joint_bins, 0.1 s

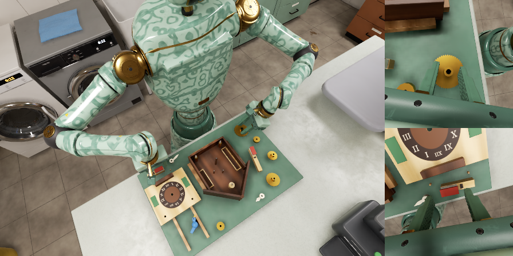R joints 39 75 -37 135 -142 119 17, 330 -327 83, -1 0 -100, -8 -100 0, 53. L joints 62 42 -70 119 -121 88 -66, 358 67 44, -17 -48 -86, -94 34 0, 34. Torso joints 336. Base. Camera 616 -284 808, -43 19 -88, 52 85 -7

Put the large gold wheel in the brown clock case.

128 128 128 128 128 128 128 123 128 128 128 128 128 128 128 78 128 128 128 128
